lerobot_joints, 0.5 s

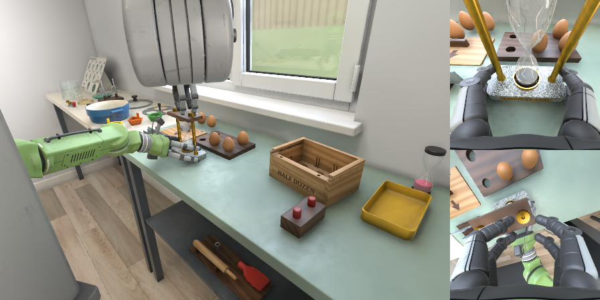R joints -25 -1 69 44 122 145 -70, 503 2 189, 0 0 -100, -79 -61 0, 33, tips 18 -25 147, 18 25 147, -18 25 147, -18 -25 147. L joints -9 -18 11 86 61 -30 37, 533 39 30, 77 -47 -42, -52 -85 0, 102, tips 18 62 149, 18 -55 151, -18 -73 146, -18 79 144. Torso joints 823. Base. Camera -190 -322 390, 87 25 -43, 26 -96 -4
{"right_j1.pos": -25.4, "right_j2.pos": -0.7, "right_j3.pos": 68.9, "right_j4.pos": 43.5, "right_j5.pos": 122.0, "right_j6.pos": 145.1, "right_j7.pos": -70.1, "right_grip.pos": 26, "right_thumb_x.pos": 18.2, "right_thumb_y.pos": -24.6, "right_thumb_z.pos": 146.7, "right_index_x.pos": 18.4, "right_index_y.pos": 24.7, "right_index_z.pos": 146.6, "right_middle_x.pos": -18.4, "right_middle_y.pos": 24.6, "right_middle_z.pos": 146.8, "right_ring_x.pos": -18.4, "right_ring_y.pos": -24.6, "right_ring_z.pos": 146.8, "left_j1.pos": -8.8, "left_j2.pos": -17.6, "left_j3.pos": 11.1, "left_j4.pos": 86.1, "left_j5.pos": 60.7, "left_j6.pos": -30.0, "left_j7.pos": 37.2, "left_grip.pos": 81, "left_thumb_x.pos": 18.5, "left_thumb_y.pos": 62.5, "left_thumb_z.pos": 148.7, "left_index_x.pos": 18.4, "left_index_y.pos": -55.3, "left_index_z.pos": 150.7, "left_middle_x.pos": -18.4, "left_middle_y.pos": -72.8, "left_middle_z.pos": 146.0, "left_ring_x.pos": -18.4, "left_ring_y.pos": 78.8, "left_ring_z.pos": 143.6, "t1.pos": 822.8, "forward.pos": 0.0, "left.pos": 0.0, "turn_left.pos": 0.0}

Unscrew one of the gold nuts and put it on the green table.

{"right_j1.pos": -24.6, "right_j2.pos": 8.8, "right_j3.pos": 53.1, "right_j4.pos": 52.6, "right_j5.pos": 116.6, "right_j6.pos": 152.1, "right_j7.pos": -13.4, "right_grip.pos": 26, "right_thumb_x.pos": 18.2, "right_thumb_y.pos": -25.2, "right_thumb_z.pos": 146.9, "right_index_x.pos": 18.4, "right_index_y.pos": 24.5, "right_index_z.pos": 146.8, "right_middle_x.pos": -18.4, "right_middle_y.pos": 24.7, "right_middle_z.pos": 146.7, "right_ring_x.pos": -18.4, "right_ring_y.pos": -24.7, "right_ring_z.pos": 146.7, "left_j1.pos": -8.7, "left_j2.pos": -17.5, "left_j3.pos": 11.0, "left_j4.pos": 86.1, "left_j5.pos": 61.3, "left_j6.pos": -30.1, "left_j7.pos": 36.9, "left_grip.pos": 69, "left_thumb_x.pos": 18.5, "left_thumb_y.pos": 60.6, "left_thumb_z.pos": 149.4, "left_index_x.pos": 18.4, "left_index_y.pos": -40.7, "left_index_z.pos": 151.7, "left_middle_x.pos": -18.4, "left_middle_y.pos": -49.2, "left_middle_z.pos": 151.5, "left_ring_x.pos": -18.4, "left_ring_y.pos": 49.4, "left_ring_z.pos": 151.6, "t1.pos": 823.2, "forward.pos": 0.0, "left.pos": 0.1, "turn_left.pos": 0.0}
